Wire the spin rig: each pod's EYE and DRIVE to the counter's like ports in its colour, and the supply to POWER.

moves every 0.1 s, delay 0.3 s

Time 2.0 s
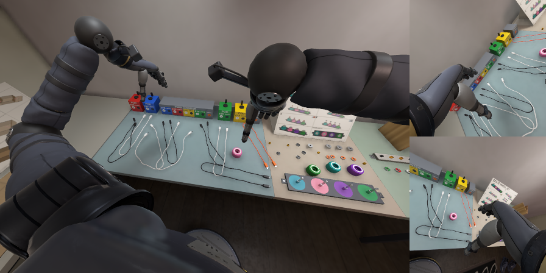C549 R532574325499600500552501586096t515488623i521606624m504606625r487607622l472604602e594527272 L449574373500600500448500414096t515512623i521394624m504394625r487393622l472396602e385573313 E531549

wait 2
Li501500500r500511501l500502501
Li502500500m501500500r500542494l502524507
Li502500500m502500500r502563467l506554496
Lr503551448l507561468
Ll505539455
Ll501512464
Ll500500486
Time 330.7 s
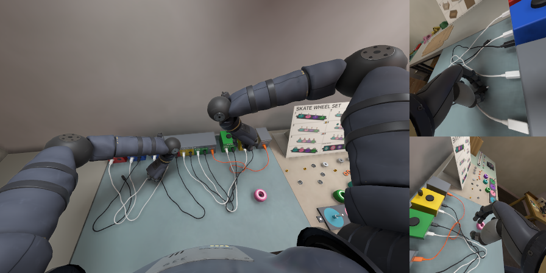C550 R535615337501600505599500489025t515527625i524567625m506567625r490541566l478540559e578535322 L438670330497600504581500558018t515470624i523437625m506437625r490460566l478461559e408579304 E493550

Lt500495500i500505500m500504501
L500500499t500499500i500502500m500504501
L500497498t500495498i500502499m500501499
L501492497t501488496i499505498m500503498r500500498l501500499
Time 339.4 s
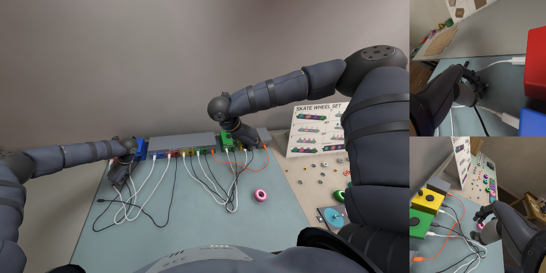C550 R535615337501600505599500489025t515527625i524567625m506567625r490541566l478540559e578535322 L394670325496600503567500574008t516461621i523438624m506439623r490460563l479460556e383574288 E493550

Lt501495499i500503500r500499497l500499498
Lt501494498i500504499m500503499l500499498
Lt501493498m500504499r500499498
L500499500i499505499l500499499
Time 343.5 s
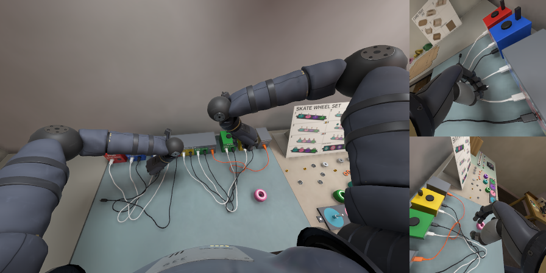C550 R535615337501600505599500489025t515527625i524567625m506567625r490541566l478540559e578535322 L441659333499600508596499526007t515462623i523441625m506441625r490457556l478458551e406572306 E493550

L498502518498499500500t501489496i499507498m500506498
L499501511t501490497m500505498
L499500507t501491497i499506498
L499499506
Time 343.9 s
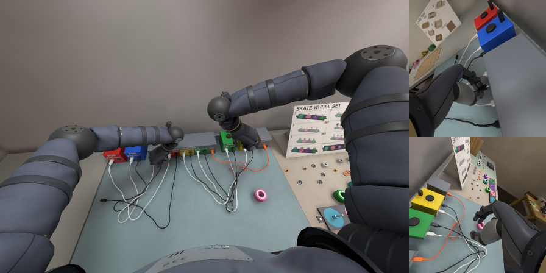C550 R535615337501600505599500489025t515527625i524567625m506567625r490541566l478540559e578535322 L440661344500600499595501531007t515462623i523441625m506441625r490457556l478458551e413574308 E493550

L499499505
L500500505
L500500505t501489497i499507498m499506498
Lt502487496
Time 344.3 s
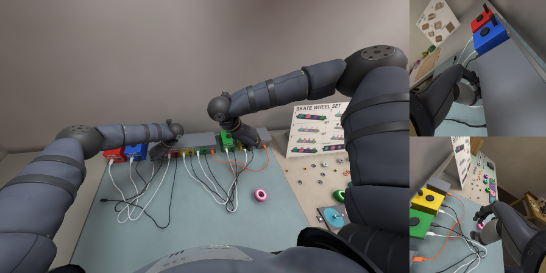C550 R535615337501600505599500489025t515527625i524567625m506567625r490541566l478540559e578535322 L440661348500600498595501532007t515463623i523441625m507441625r490457556l478458551e416575309 E493550

Lt502486495i499508497m499507497
Lt502486495i499509497m500508497
hold
hold
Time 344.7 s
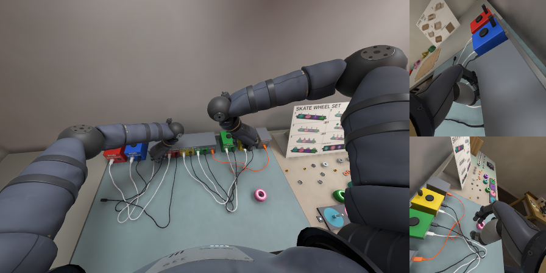C550 R535615337501600505599500489025t515527625i524567625m506567625r490541566l478540559e578535322 L440661349500600498595501532006t514462624i523441625m506441625r490457556l478458551e416575309 E493550

L499500506501497500500
L500500508501495500500
L500499511501494500500
L500499513501495500500
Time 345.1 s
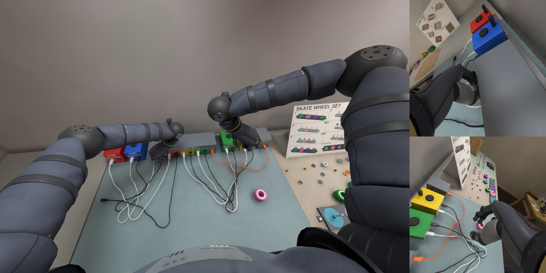C550 R535615337501600505599500489025t515527625i524567625m506567625r490541566l478540559e578535322 L440661349500600498595501532006t514462623i524441625m506441625r490457556l478458551e416575309 E493550

L500500514502496500500
L500501513502496500500
L500501514501494500500
L501502516500494500500
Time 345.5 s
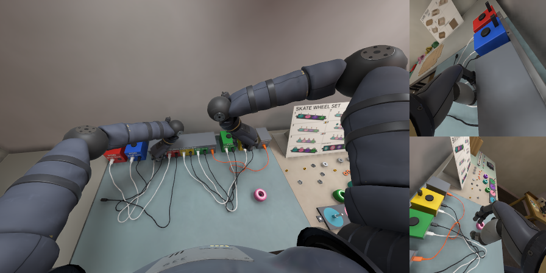C550 R535615337501600505599500489025t515527625i524567625m506567625r490541566l478540559e578535323 L440661351500600497592501539006t513461623i524441625m506440626r490457556l478458551e419576310 E493550

L500502517500498500500
L499502518500502500500
R501503506 L499500518500499500500
L500499519500494500500
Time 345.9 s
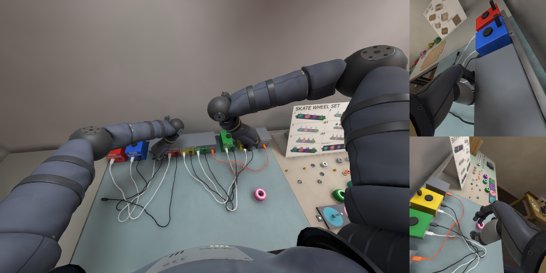C550 R535615337501600506599500489025t515527625i524567625m506567625r490541566l478540559e578535324 L440662353499600498589501545005t510459622i524440626m506438626r490457556l478458551e421577312 E493550

hold
L499500519500498499500
hold
hold
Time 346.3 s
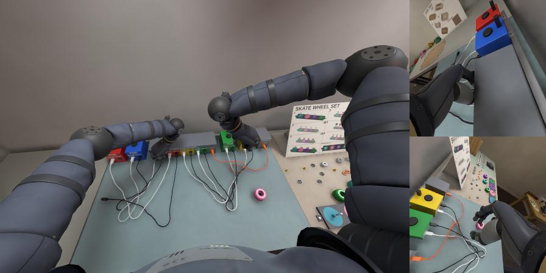C550 R535615337501600506599500489025t515527625i524567625m506567625r490541566l478540559e579535324 L440661354499600499589501545005t509457622i524439626m506436627r490457556l478458551e422577312 E493550

L500501519499499500500
hold
R499503507 L501502518
hold
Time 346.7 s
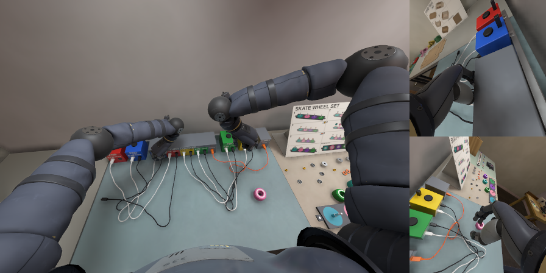C550 R535615337501600506599500489025t515527625i524567625m506567625r490541566l478540559e579535324 L440661354500600499588501547004t508456621i524438626m505435627r490457556l478458551e422577312 E493550

L501501518
L501501517
L500501512500503500500
L499501506500507500500
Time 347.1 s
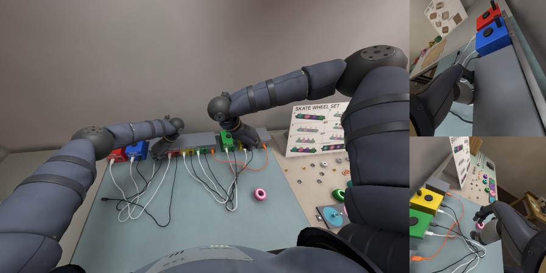C550 R535615338501600506599500489025t515527625i524567625m506567625r490541566l478540559e579535324 L440661354500600499588501547004t508455621i524438626m505435627r490457556l478458551e422578312 E493550

L499501501499510500500
L499501497499511500500
L499501496500508500500
L500501497
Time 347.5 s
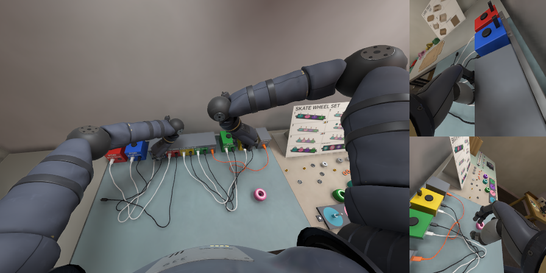C550 R535615337501600505599500489025t515527625i524567625m506567625r490541566l478540559e578535323 L440661353500600499591500542005t510457622i524438626m506436627r490457556l478458551e419576311 E493550

L500501497
Lt503489496
Lt503488495i498511496m499510495
hold
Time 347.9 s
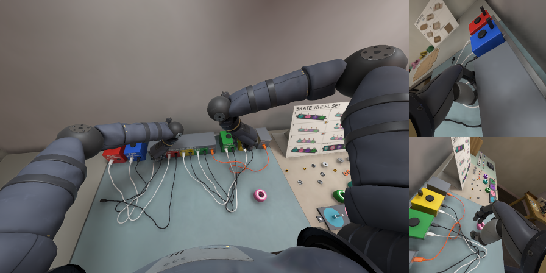C550 R535615337501600505599500489025t515527625i524567625m506567625r490541566l478540559e578535322 L440661350500600499595500531005t513459623i525439626m506440626r490457556l478458551e416574309 E493550

L501500498499500500500
L500500501t503493498i498506498m500505498r500501502l500501501
L499500502t502504500i498499499m500497499r500501503l500501503
L499500502t502512502i499494500m501492500r500502508l501502507
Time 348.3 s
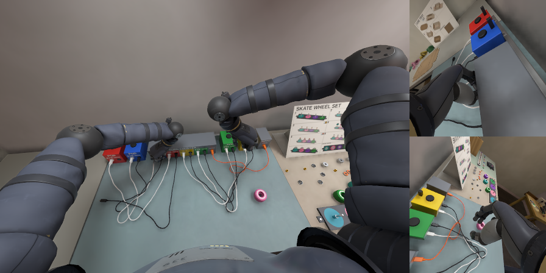C550 R535615337501600505599500489025t515527625i524567625m506567625r490541566l478540559e578535321 L439661350500600499595500531005t513460623i525440626m506441625r490457556l478458551e416574309 E493550

L499499501t502513502i500493500m501492500r500502507l501501504
L500491497i500494500m501493501
L501482491t500504500m500497500r500501503l500500502
L502475481i499500500m499500500
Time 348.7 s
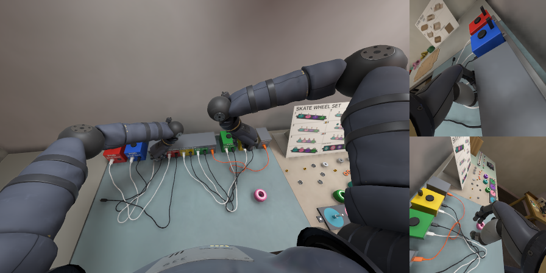C550 R535615337501600505599500489025t515527625i524567625m506567625r490541566l478540559e578535322 L439661351500600498595501531011t515465623i524438625m506439625r490458560l478460554e417575309 E493550

L503474472m500501500
L504479469m500501500l500500501
L504485471
L503490478e492490498
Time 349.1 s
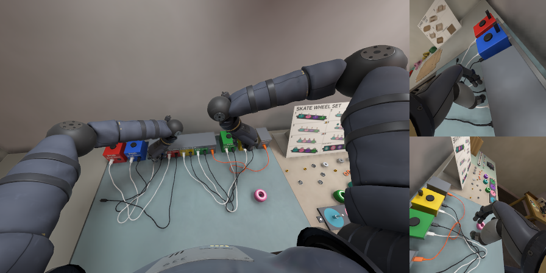C550 R535615337501600505599500489025t515527625i524567625m506567625r490541566l478540559e578535321 L440656348500600498595501531027t515474625i524433625m507432625r490460565l478460558e412570308 E493550

L501494486e497490500
L501497492e500492501
Le502491502
hold
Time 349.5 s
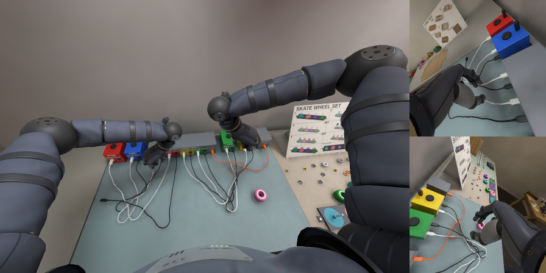C550 R535615337501600505599500489025t515527625i524567625m506567625r490541566l478540559e579535322 L441647334500600499595500531026t515474624i523434625m506433625r490460566l478460559e405565306 E493550

hold
hold
L490500493500496500500
L479501485500491500500
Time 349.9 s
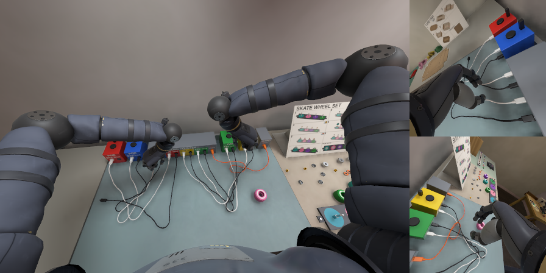C550 R535615337501600505599500489025t515527625i524567625m506567625r490541566l478540559e578535322 L441646332500600499595501531026t515474624i523434625m506433625r490460566l478460559e406562307 E493550

L470501479501485500500
L466502476501481500500
L465502477501479501500
L467501478501477501500
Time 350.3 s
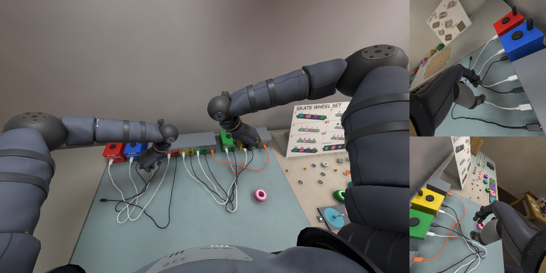C550 R535615337501600505599500489025t515527625i524567625m506567625r490541566l478540559e578535321 L437646329500600499593501537026t515474624i523434625m506433625r490460566l478460559e401561305 E493550

L469501479501476501500
L470501479500477501500
L470501479500477501500
L470501479501476501500
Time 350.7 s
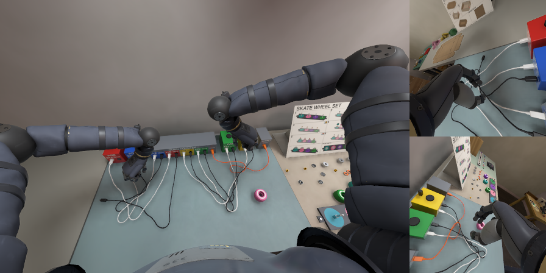C550 R535615337501600505599500489025t515527625i524567625m506567625r490541566l478540559e579535322 L422647319499600501576500565026t515474624i523434625m506433625r490460566l478460559e388562295 E493550

L470502479501476501500
L469504479501477501500
L468507479500478501500
L467511480500479501500e484500471
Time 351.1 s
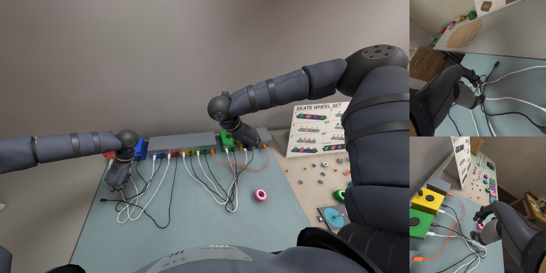C550 R535615337501600505599500489025t515527625i524567625m506567625r490541566l478540559e579535322 L409647310497600501548500588026t515474624i523434625m506433625r490460566l478460559e376562283 E493550

L471518483500482501500e490502480
L477524488500486501500
L487522495500492500500
L494516499
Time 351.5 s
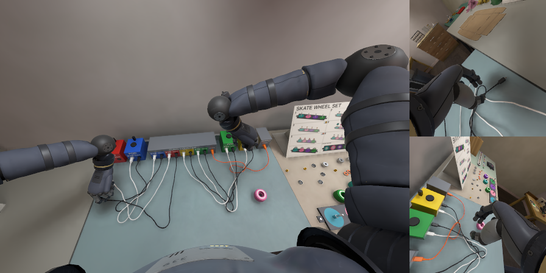C550 R535615337501600505599500489025t515527625i524567625m506567625r490541566l478540559e579535322 L394651301496600501516500599026t515474624i523434625m506433625r490460566l478460559e367563270 E493550

L499509500
L500504500
hold
hold
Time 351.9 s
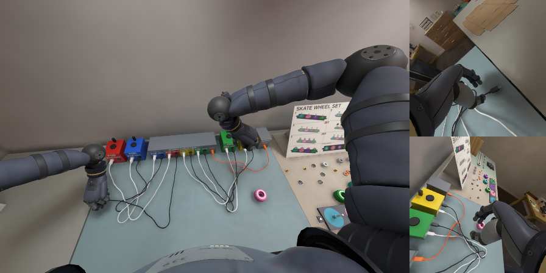C550 R535615337501600505599500489025t515527625i524567625m506567625r490541566l478540559e579535322 L388660298495600500502500600026t515474624i523434625m506433625r490460566l478460559e367565267 E493550

hold
L493504501500500503500
L486508503501500505500
L488511502501501505500
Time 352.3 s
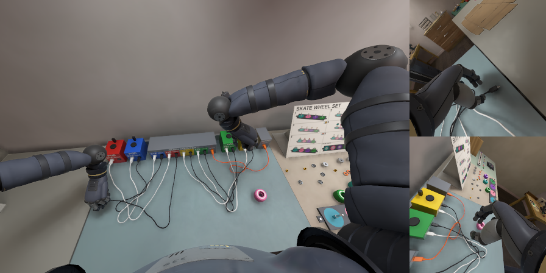C550 R535615337501600505599500489025t515527625i524567625m506567625r490541566l478540559e578535322 L387661298495600500502500600026t515474624i523434625m506433625r490460566l478460559e367566268 E493550

L493512501500501503500
L497513501
L499512501
L500508500
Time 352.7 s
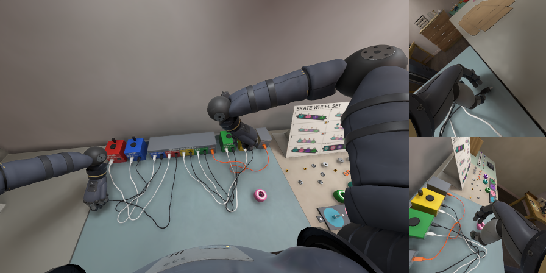C550 R535615337501600505599500489025t515527625i524567625m506567625r490541566l478540559e579535322 L383665299489599501503499600026t515474624i523434625m506433625r490460566l478460559e368567269 E493550

L500505500
hold
hold
L500501500
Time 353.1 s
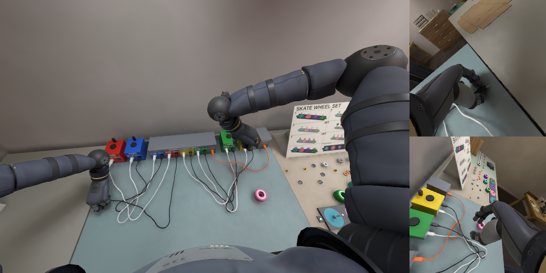C550 R535615337501600505599500489025t515527625i524567625m506567625r490541566l478540559e578535322 L382669299489599501503500600026t515474624i523434625m506433625r490460566l478460559e369570271 E493550

hold
Lt500496500i500504500m500503501
Li500505500m500504501
L501500500t500496500i500505500
Lt500496500i500505500m500505500
L500501501t500496500i500505500m500505500
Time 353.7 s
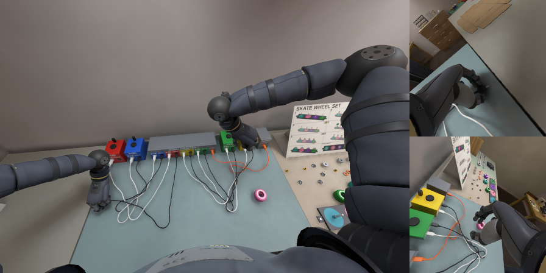C550 R535615337501600505599500489025t515527625i524567625m506567625r490541566l478540559e578535322 L382669299489599501503500600022t515472624i523435625m507435625r490460566l478460559e369570271 E493550

Lt500496500i500505500m500505500
Lt500496500i500505500m500505500
Lt500501500i500501500m500505500
Lt500497499i500502499m500501500
